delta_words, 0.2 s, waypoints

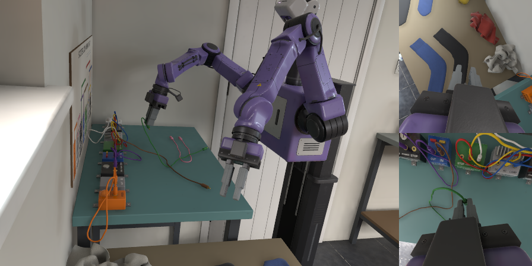R -163 392 1293, -25 96 -14, -54 -1 84, 10. L 109 356 679, -20 84 -51, -93 1 38, 20. Base. Camera 1349, 3 31 95, 99 -11 0

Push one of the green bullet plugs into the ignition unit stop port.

R left 65 down 5 near 41 tipnear 9 cw 13 tipleft 17 close 10 L right 0 tipaway 0 B500500500
